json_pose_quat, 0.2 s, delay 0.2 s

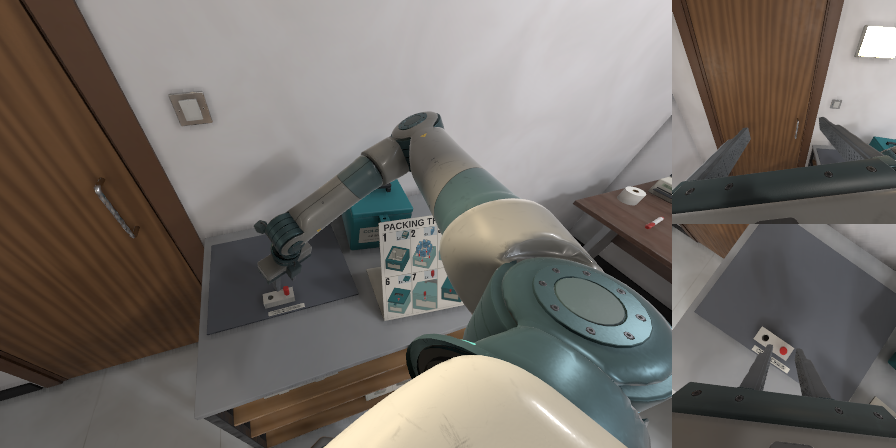R 543 -212 923, 26 1 -97, 6 -100 0, 42. L 436 473 1554, 89 -36 -27, -32 -93 20, 128. Base. Head -40 44. Camera 118 -51 1570, 55 -46 -70, -64 -77 0
{"right": {"position": [0.543, -0.212, 0.923], "rotation": [0.003, -0.991, -0.028, -0.132], "gripper": 0.042}, "left": {"position": [0.436, 0.473, 1.554], "rotation": [0.176, 0.795, -0.071, 0.576], "gripper": 0.128}, "base": [0.000, 0.000, 0.000], "head": [-0.694, 0.768]}

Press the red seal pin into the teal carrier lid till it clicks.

{"right": {"position": [0.543, -0.213, 0.891]}}
